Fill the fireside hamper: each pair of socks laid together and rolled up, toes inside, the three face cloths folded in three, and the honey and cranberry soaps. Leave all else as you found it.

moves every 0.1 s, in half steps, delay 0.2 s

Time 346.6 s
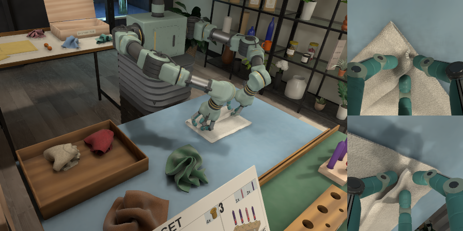C533 R539671499474591533443458570026t500479646i518511646m482510646e487601495 L583671533474591533590510543026t500522646i518489646m482489646e600604583

R501490498490500491500t500495500i504502500 L501490498490500491500i504498500
R501488498488500490500 L501490498488500490500
R501490498488500490500 L501488498488500490500
R501488498488500490500t500498500i502501500m499501500 L501488498486500492500t500501500i501499500m499499500
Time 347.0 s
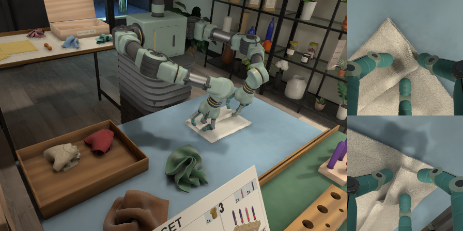C533 R539670499478594527441465572038t500473647i524514646m476513646e484600494 L584670533479594528590508542039t500528646i524486646m476486646e601603586

R501484496488500490500 L503482497486502490500
R504476495488500490500t500499500 L505476495486504490500t500501500
R505470491486500490500 L507470491486506490500i501500500m499500500
R503468490486500490500 L505470491486508492500
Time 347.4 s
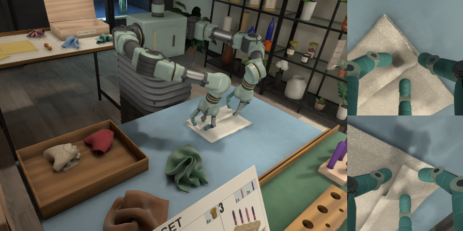C533 R540668498484597520439474575042t500471647i525514646m475514646e480598492 L584668532484597520591506541041t500528646i524485646m476486646e604602589

R503470490486500490500 L504470493486508492500
R503472490488500490500 L506470493486506492500
R503470490488500490500 L507470491486506490500
R502472492488500490500 L504472493488506490500
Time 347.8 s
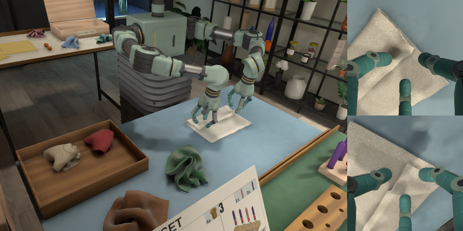C533 R541663495490599512437485577042t500471647i525515646m475514646e477594491 L586663529491599512593504536042t500529646i525486646m475486646e605599591

R502480494 L502480494
L500488500497502497500
R500496500499500498500
L499498502
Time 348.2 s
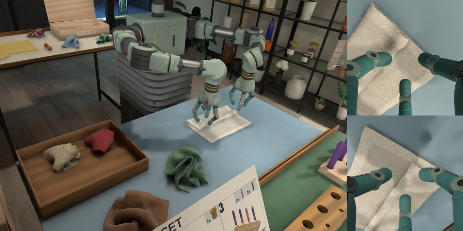C533 R542659493495600506437493577042t500471647i525515646m475514646e475591490 L587659528496600506594502533042t500529646i525486646m475486646e606596593

hold
R498498501500502500500 Li499500500m501500500
R501502496500516500500t500504499i496498499m504498499 L503502497498504499500t500496499i495503499m505503499
R505506489498530501500t500501500i499499500m501500500 L507506490498506499500t500499500i499500500m501500500
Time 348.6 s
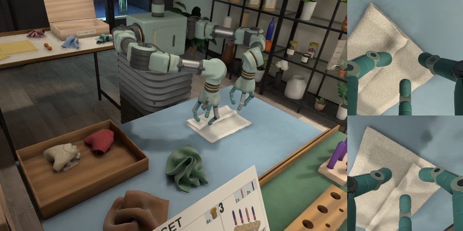C533 R542659493496600505437494577042t500471647i525515646m475514646e474591490 L587659528496600506594502533042t500529646i525486646m475486646e606596593

R509508484498540501500t500503499i496498499m503498499 L513508485498508499500
R511508482496542499500t500499501i501500501m499500501 L511508482498508499500
R511508482496542499500 L513508483497508497500
R511508484496542499500 L511508484497508497500
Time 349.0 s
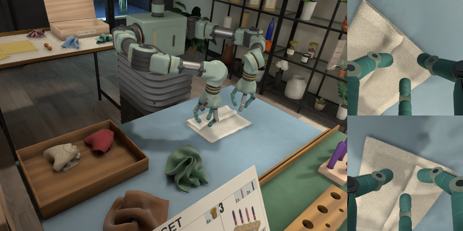C533 R544660491496600505452494587037t500473646i523513646m477513646e475592490 L589660526496600505596502530038t500527646i523486646m477486646e606596592

R509508484498542499500 L513508485497508497500
R509508484496544499500 L511508484498508499500
R511508482496544499500 L511508484498508499500
R511508484496542499500 L511508484496508499500
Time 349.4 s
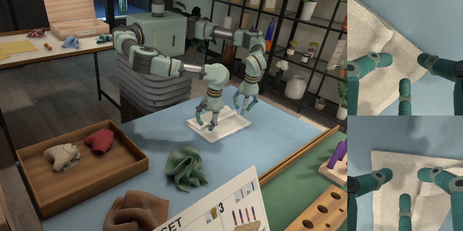C533 R546662488498600504477496597039t500472647i524514647m476514647e477595490 L591662522498600503597501525039t500527646i524486646m476486646e605597590

R511508482498542499500 L513508485496508499500
R509506484498542499500 L513508485497508497500
R511506484496542499500 L511508484499510498500
R509508484496542499500 L511508484497508497500
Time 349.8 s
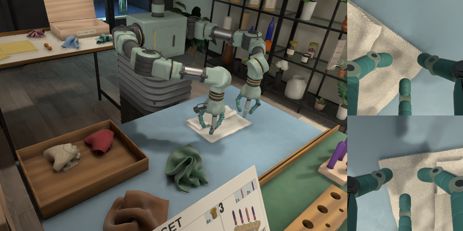C533 R548664484499600502504498600039t500472647i524514647m476514647e478597491 L594664519498600502598501520039t500528646i524486646m476486646e603598588

R511508484496542499500 L511508484496508499500
R509510482498540499500 L513508485496508499500
R510514486498528499500 L510514486
R507524490 L507522490
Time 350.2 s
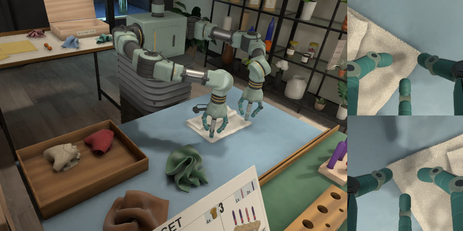C533 R550666481500600501530499595039t500472647i524514647m476514647e480599492 L596666516499600500599501514039t500528646i524486646m476486646e602600586

R507528491 L505530491
R504530493 L505530491
R502518494 L504518495
hold
